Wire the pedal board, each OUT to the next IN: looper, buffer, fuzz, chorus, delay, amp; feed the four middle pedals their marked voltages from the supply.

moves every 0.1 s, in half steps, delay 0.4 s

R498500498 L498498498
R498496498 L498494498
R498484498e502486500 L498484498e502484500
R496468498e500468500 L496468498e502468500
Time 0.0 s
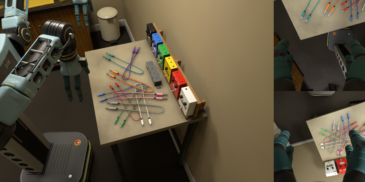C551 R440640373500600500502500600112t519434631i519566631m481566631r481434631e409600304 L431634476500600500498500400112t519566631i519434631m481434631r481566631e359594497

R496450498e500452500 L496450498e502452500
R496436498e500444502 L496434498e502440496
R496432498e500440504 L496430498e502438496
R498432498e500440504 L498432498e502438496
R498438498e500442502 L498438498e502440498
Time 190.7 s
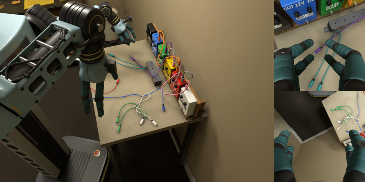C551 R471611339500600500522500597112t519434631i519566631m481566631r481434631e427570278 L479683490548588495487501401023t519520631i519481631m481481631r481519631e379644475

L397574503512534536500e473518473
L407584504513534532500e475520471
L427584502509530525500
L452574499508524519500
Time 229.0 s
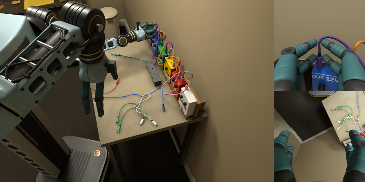C551 R471611339500600500522500597112t519434631i519566631m481566631r481434631e426570278 L518677509589497546546501411004t519509632i519489631m481487631r481514632e401669449

Lt500482491i500523488m500520491r500478490
Lt499474484i500535477m500532482r500467481
Lt499471482i500538473m500534478r500464477
Lm500534478
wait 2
L502502500t499468478i500542467m500538472r500461471
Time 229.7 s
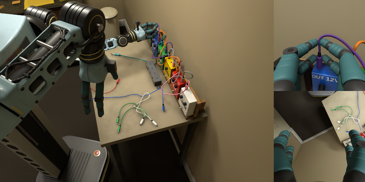C551 R471611339500600500522500597112t519434631i519566631m481566631r481434631e426570278 L518677509589497546546501411001t519508633i519491632m481489630r481512631e402669449

L504506502t499467477i500543465m500539470r500459469
L504508502
L504512502
L504514502i500543464m500539470
L504516502
hold
L504516502
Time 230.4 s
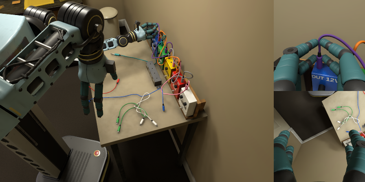C551 R470610338500600500522500597112t519434631i519566631m481566631r481434631e427570278 L519677509589497546546501411001t519507632i519491632m481489630r481512631e402669451

hold
hold
L502508502
L500502500
L500498500
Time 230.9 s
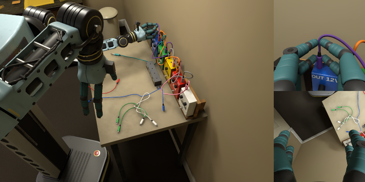C551 R470611338500600500522500597112t519434631i519566631m481566631r481434631e427570278 L519677509589496546546501411000t519507632i519491632m481489630r481512631e402668451

L500496500
hold
L500496500
hold
L500496500500500500500
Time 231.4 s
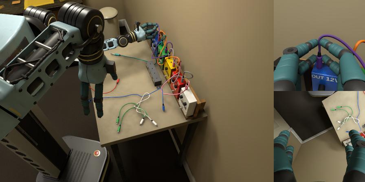C551 R470611338500600500522500597112t519434631i519566631m481566631r481434631e427570278 L519677509589497546546501411000t519507632i519491632m481489630r481512631e402669450

hold
hold
hold
Lt499468477i500542465m500539471r500460469
L500498500t499477485i500533477m500530481r500468480
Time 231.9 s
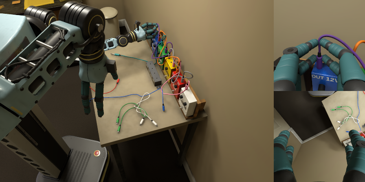C551 R470611339500600500522500597112t519434631i519566631m481566631r481434631e427570278 L519677509589498546546501411000t519507632i519491632m481489630r481512631e402669449

Lt499496495i500511493m500510495r500489494
Lt499510499i500492499m500494501r500505500
Lt499511499i500489500m500492501r500508500
Lt500512500i500487501m500492501r500508501
Lt500506500i500493501
Lt500502500i500498500m500498500r500501500
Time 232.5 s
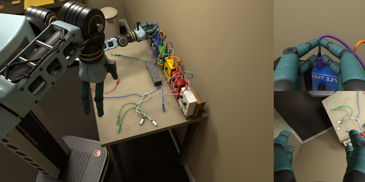C551 R470611339500600500522500597112t519434631i519566631m481566631r481434631e427570278 L519677509589498546546501411002t519509631i519491631m481488630r481513631e402669449

hold
Lt500500501m500501500r500499500
L487496492500502502500
L466492484498504504500
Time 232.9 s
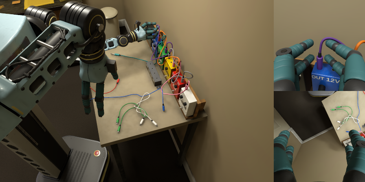C551 R471611339500600500522500597112t519434631i519566631m481566631r481434631e426570278 L519677510589498546546501411023t519520631i519480631m481480631r481520631e402669450

L452488479495508511500
L448486480489516523500
L452486483486522533500m500499500
L455490487484526538500
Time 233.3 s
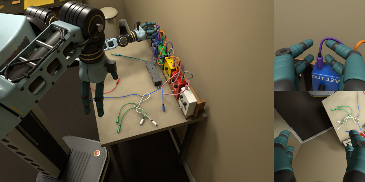C551 R471611339500600500522500597112t519434631i519566631m481566631r481434631e426570278 L518677509589498545545501411023t518519631i519480631m481481631r481519631e400669449

L459492489485526543500
L459494491485526545500
L459494491487524547500
L459496489489524547500
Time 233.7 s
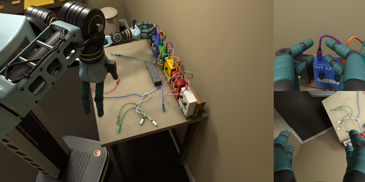C551 R470611339500600500522500597112t519434631i519566631m481566631r481434631e426570278 L511676506592512537537501407023t518520631i519480631m481481631r481519631e394670446

L459498489491524547500
L457500489490522549500
L457502491492522549500
L453506491492520551500
